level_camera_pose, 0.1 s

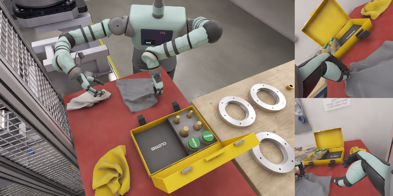R -196 631 516, 81 57 14, 17 0 -98, 40, tips 13 13 104, 18 66 105, 4 66 105. L 70 730 567, 0 100 0, -50 0 86, 0, tips 12 -30 105, 18 -43 105, 3 -41 106. Base. Camera 792, 2 81 59, 100 -3 0
R451658379581557514517500402040t500500500i500500500m500500500 L518683392500600500450500586000t500500500i500500500m500500500 B500500500

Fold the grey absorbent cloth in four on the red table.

Rm499500500 L517682392t504469485i499517491m502511494
